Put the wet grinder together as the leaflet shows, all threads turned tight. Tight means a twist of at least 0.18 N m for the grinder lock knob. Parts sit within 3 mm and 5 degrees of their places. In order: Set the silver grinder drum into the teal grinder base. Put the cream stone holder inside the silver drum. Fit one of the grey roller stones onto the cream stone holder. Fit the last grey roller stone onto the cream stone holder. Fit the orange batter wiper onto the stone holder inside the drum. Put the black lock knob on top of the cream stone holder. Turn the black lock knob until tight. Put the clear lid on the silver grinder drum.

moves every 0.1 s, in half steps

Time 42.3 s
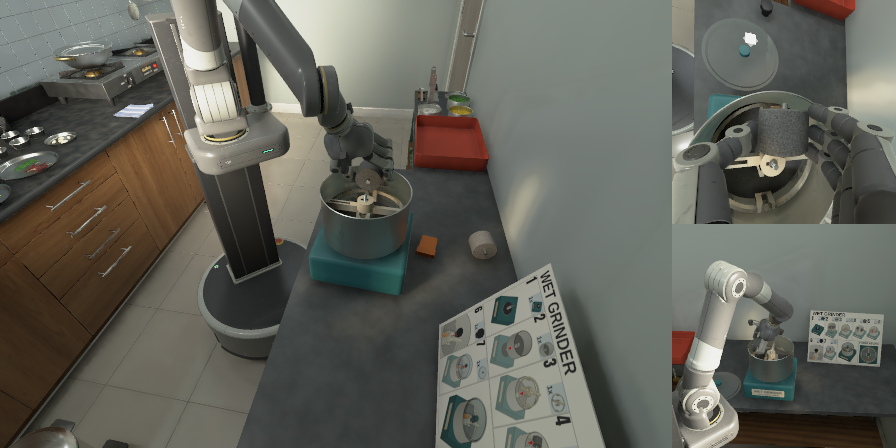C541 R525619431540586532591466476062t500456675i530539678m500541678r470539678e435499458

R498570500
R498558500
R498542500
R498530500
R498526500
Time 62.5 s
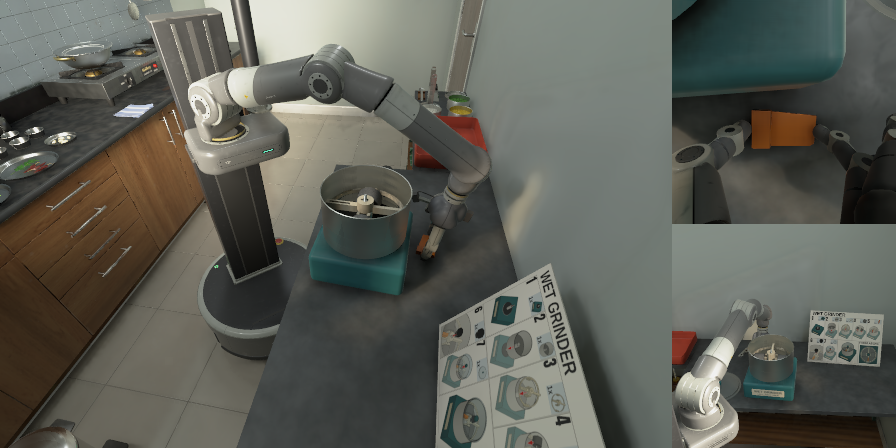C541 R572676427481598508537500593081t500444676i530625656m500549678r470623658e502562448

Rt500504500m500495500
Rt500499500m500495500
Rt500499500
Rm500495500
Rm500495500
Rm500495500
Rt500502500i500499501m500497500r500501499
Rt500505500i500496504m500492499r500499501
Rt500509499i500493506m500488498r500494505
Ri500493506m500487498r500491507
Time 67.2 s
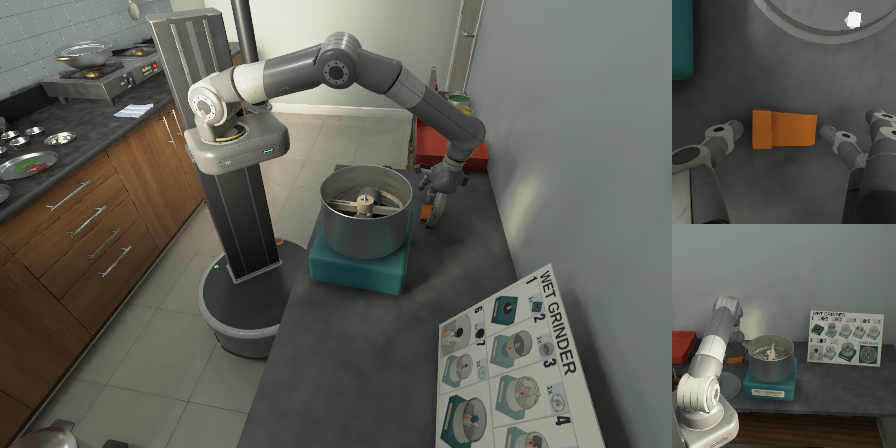C541 R581676465480598506520498598106t500431676i530611667m500561679r470614665e508560466

Rt500501500i500511492r500509493
Rt500506500i500509493r500506495
Ri500506495
Rt500505500r500502498
R500496500t500504500m500497499
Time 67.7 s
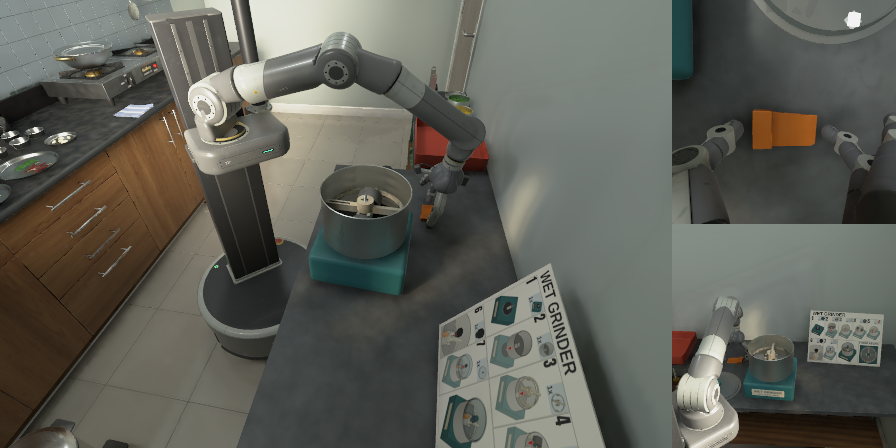C541 R581676465480598506520498598105t500434675i530624658m500562679r470624658e508560466

R500474500500504498500t500511501m500489500r500501499
R498452500500510498500t500511501m500489500
R498456500498520498500t500510500m500488500
R498476498496530499500t500507500m500490500
R499484496496536499500t500505500m500495500
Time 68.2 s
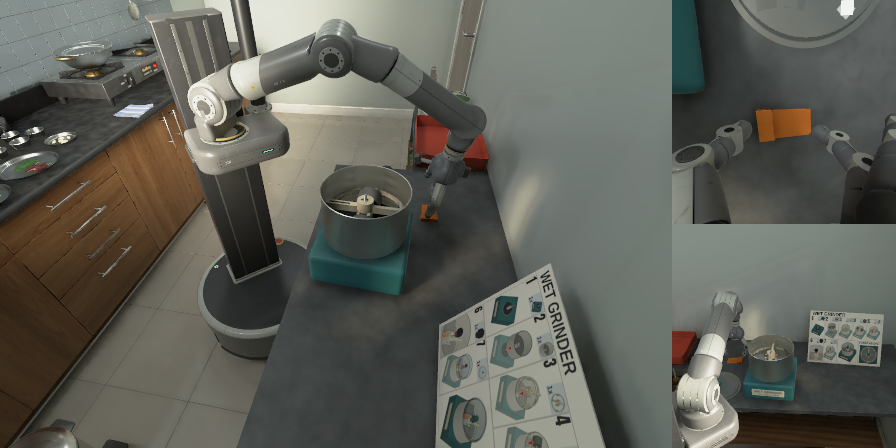C541 R581667465483598507534500594079t500445676i530624657m500548678r470625657e506553466

R499484496496536499500t500506500m500496500
R499486494496536499500t500504500
R497488494498534498500t500505500
R497488492498534498500t500505500
R499486490498536498500t500503499i500499501m500495499r500499501
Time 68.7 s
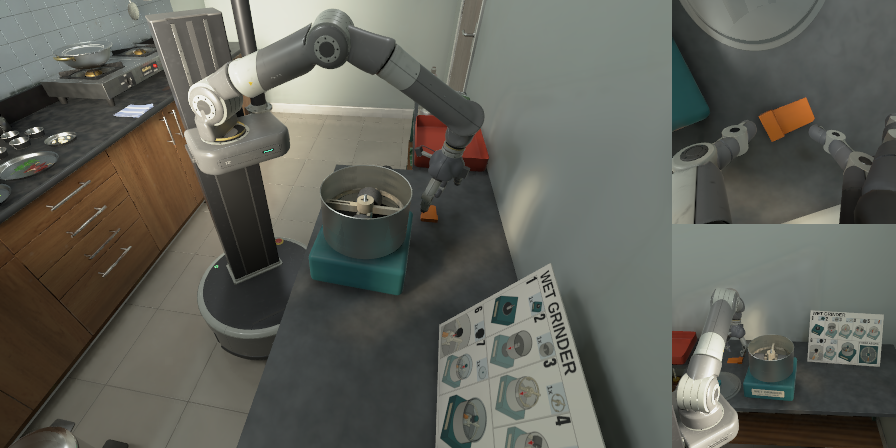C541 R581664464487599508564502576069t500452676i530624657m500544678r470625657e503547466

R497490492498536498500t500503500i500501500m500499500r500500501
R497492492498534498500
R499490490498534498500t500501500
R497490490498536498500m500501500
R497492490500536498500r500501499
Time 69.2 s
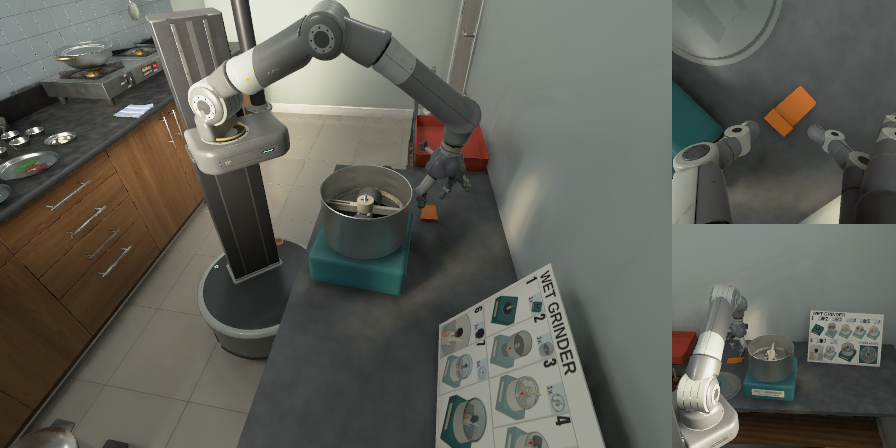C541 R580661461492599510587502549065t500454676i530624658m500543678r470624658e501543466

R496494488500534498500
R498496486500534498500
R496496488500534500500
R496498488500534500500e497490506
R498500486500536498500e497492506
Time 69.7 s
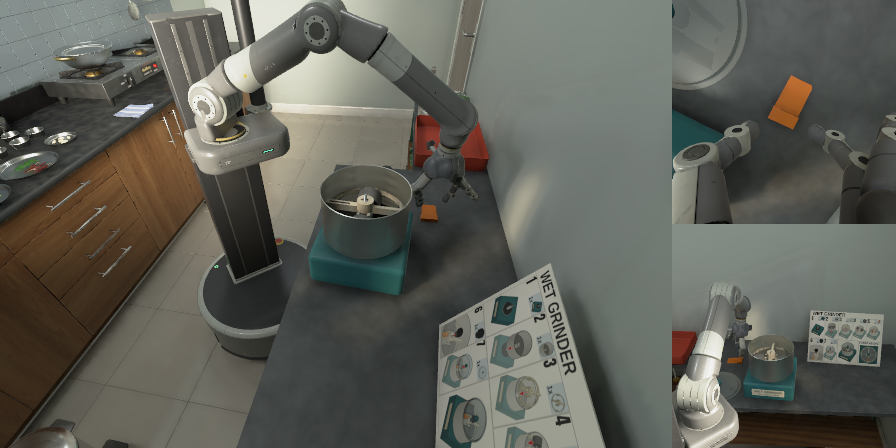C541 R579660458497599512598501517065t500455676i530624658m500543678r470623658e499540467

R499506490502536500500e496496503
R497512492502534500500
R497514494502534500500
R497516496502534500500
R498524498502526500500
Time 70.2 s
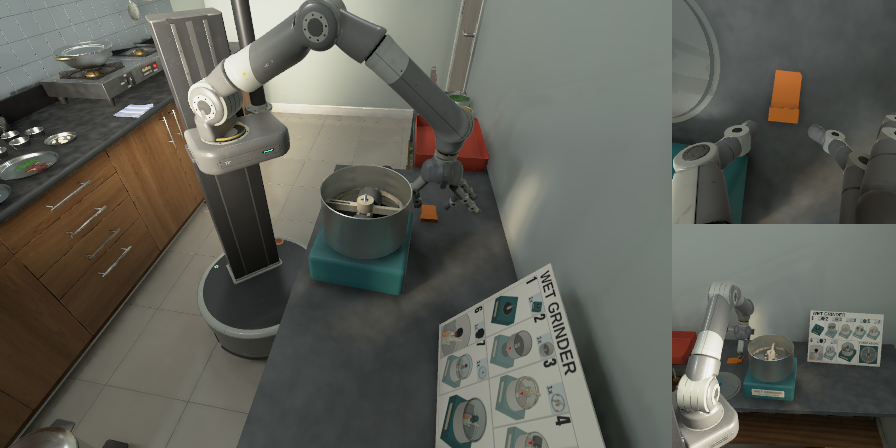C541 R579663456501599514599501483065t500455676i530624658m500543678r470623658e499539467

R500528498500516500500
R500518498
R500504500500502498500
hold
hold
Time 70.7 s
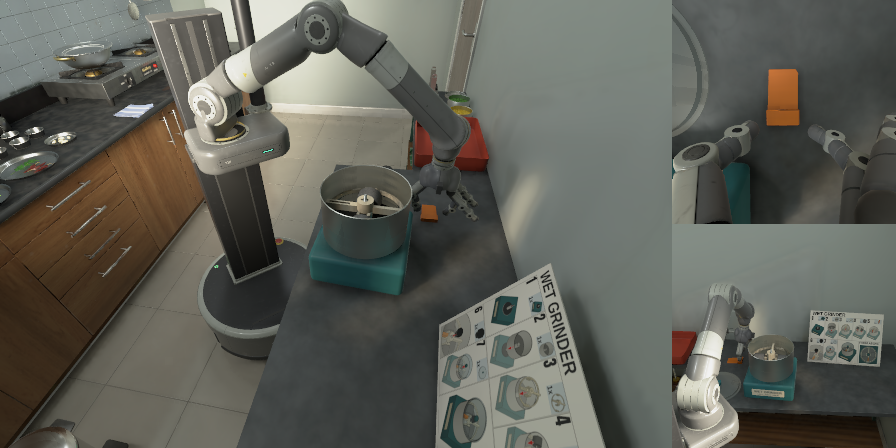C541 R579667456503599514597501475065t500455676i530624658m500543678r470623658e500541467

R498522502
R499540504
R501542504
R500532502500498500500
R498518500
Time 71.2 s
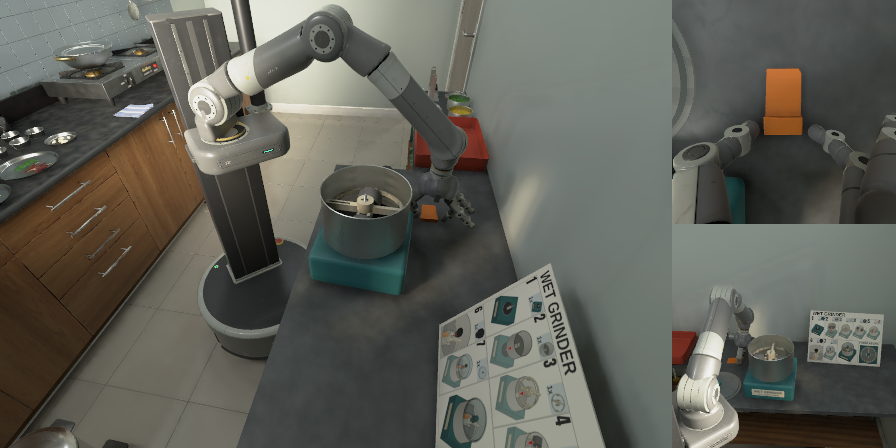C541 R579675457502599514597501476065t500455676i530624658m500543678r470623658e502545466

hold
hold
Rt500504500i500501499m500496500
Rt500505500m500495500
hold
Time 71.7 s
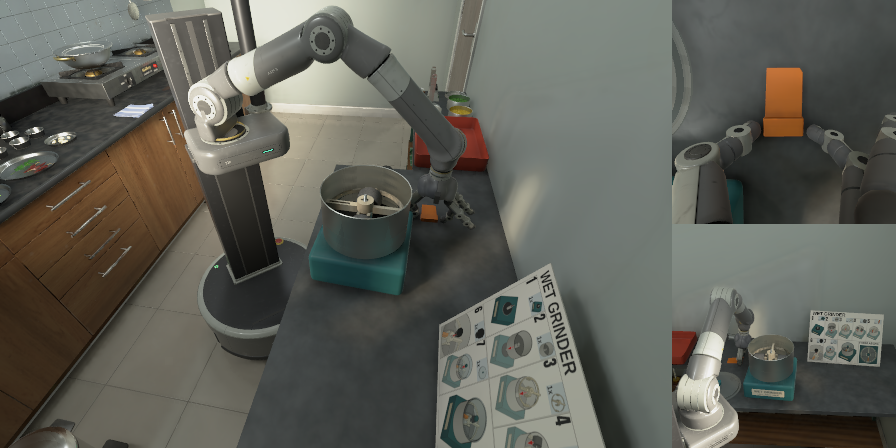C541 R579676456503599514597501476060t500457676i530623658m500541678r470623658e502546466

Rt500505500m500495500
Rt500505500m500495500
Rt500505500
Rt500505500m500495500
R500502500t500501500m500499500
Rt500503499i500501499m500494499r500500499
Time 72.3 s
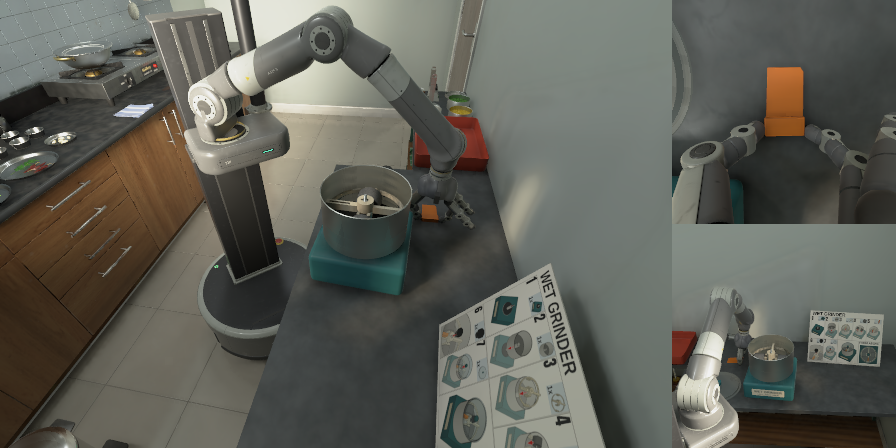C541 R579676456503599514597500476052t500463676i530623659m500537678r470623658e502546466

Rt500507498i500497502m500488497r500497503
Rt500510498i500493506m500484497r500493506
Rt500509498i500491507m500485497r500492506
Rt500510498i500493505m500485497r500491507
Ri500494504r500493505
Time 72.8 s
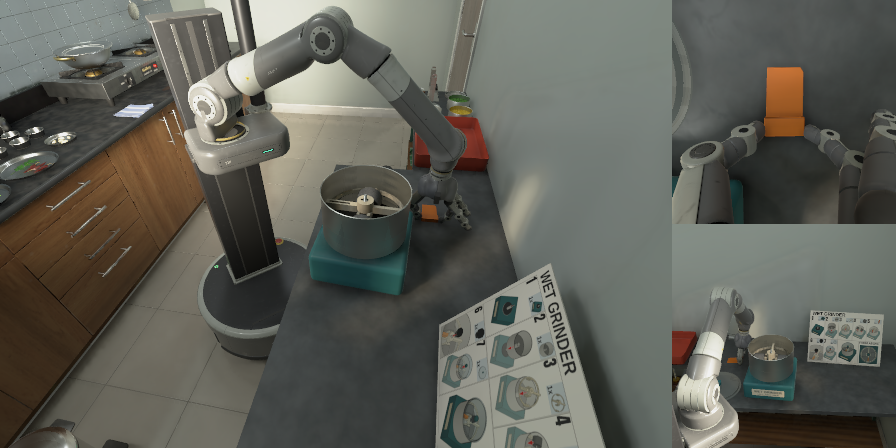C541 R579676456503599514597501476049t500463676i530613667m500536677r470614666e502546466

Ri500494504r500493505
R500496500i500493504r500496503
R500468500498500500500i500494504r500496502
R500434500494500501500i500495503r500499500
R498410502488502504500i500495502
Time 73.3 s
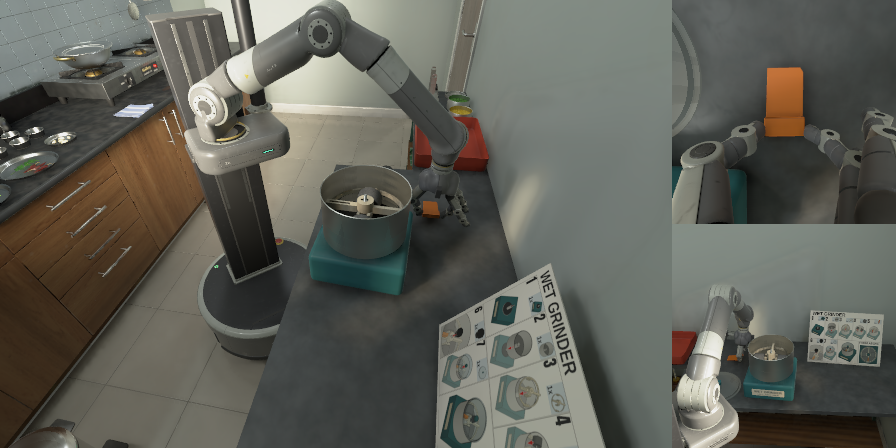C541 R579669456503599512597500476049t500464676i530604672m500536677r470604673e500541468

R497400504483502506500i500498501
R497396504479500507500i500498501
R492396503477500507500i500496502
R488396504477500507500i500497501
R486396504475500507500
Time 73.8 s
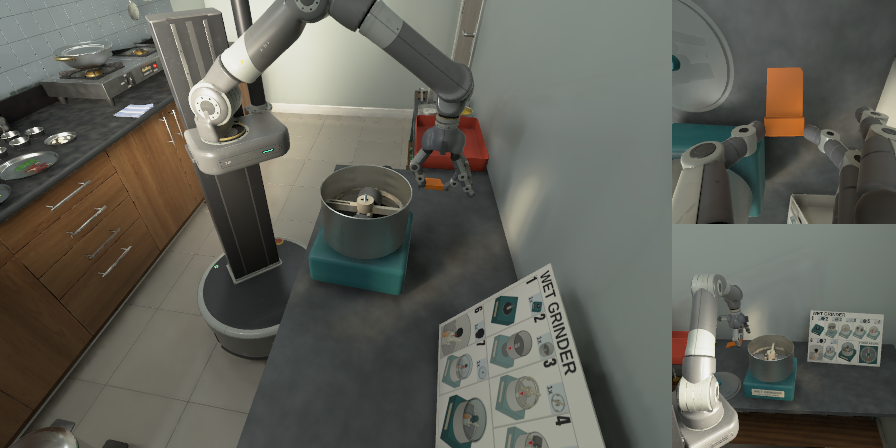C541 R577641457497600493597501475049t500464676i530598675m500536677r470602674e493527482

R482398502473500508500i500498501
R478400503473500508500i500496501
R472400504473502508500
R464402505473502508500
R456406504471500508500
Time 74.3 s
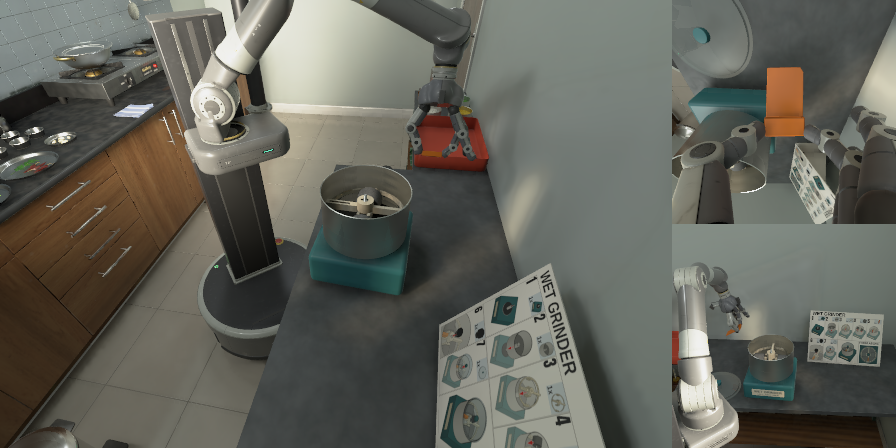C541 R570613457492594468597500474049t500464676i530594676m500536677r470602674e483516494

R448412503471500508500
R438420504471502508500
R430426503469502508500
R424432502469502508500
R423434500469502508500
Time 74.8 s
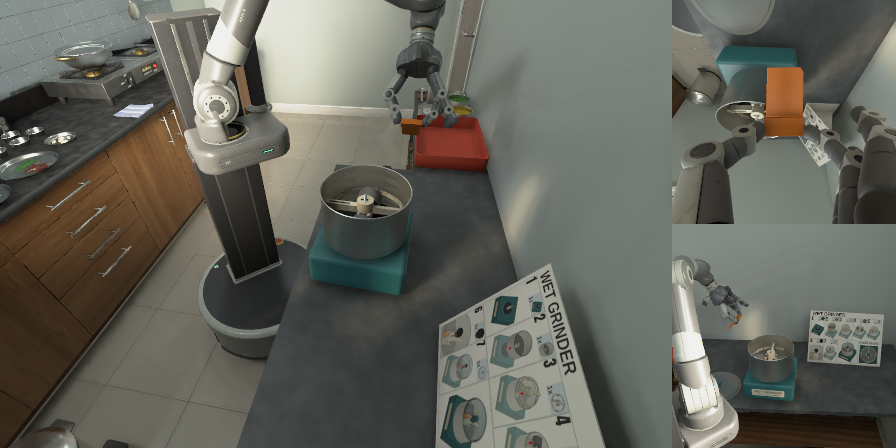C541 R552590457487582444596498473049t500464676i530594676m500536677r470602674e467506502

R425430496469502510500
R430426493469502510500
R440420488471500508500e453482512
R449414482471500508500e459486509
R465410476469502508500e474490503
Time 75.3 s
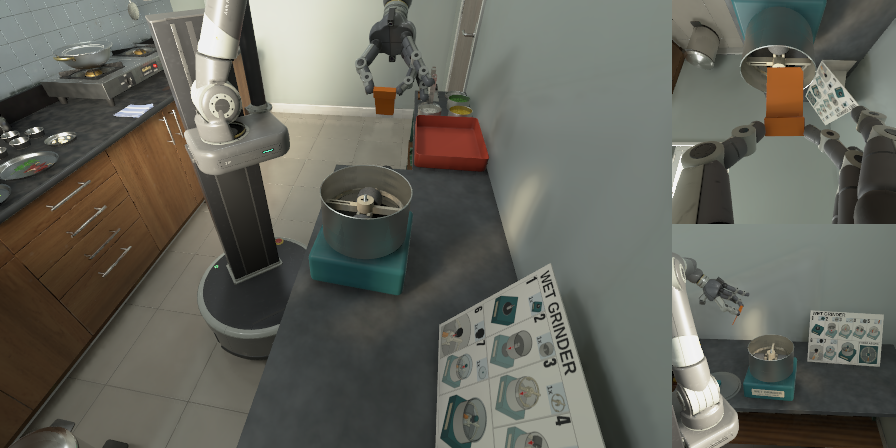C541 R534569454482562424597496474049t500464676i530594676m500536677r470602674e451499504

R478420471471502508500
R486480468471502508500
R490546469471502508500
R497586480471502508500
R499602492474500505500
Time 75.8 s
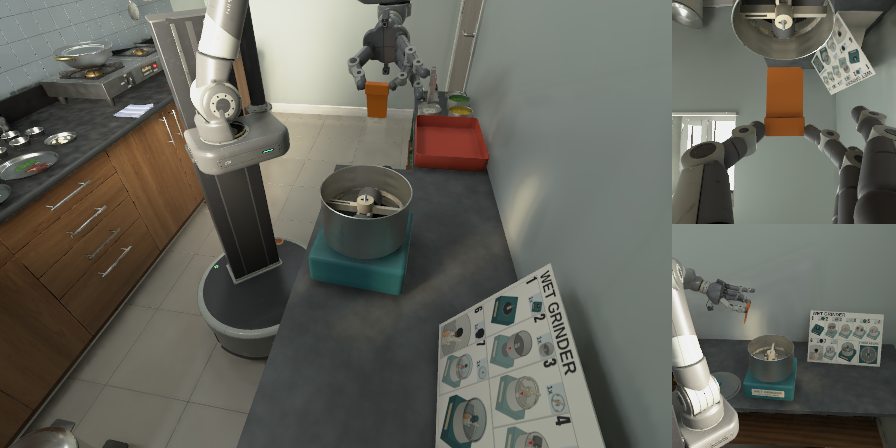C541 R530569446477539411596495473049t500464676i530594676m500536677r470602674e456501508

R497606496476498505500
R498606498478500505500
R500606500480500505500
R500600500482498502500
R498580500488498502500
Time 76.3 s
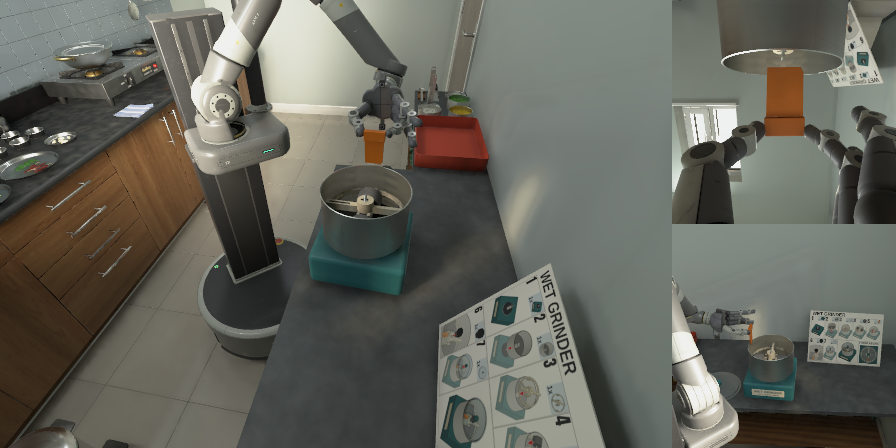C541 R530598446476518404597494475049t500464676i530594676m500536677r470602674e476516519

R498558498494500501500
R500532498
R500510500
hold
hold
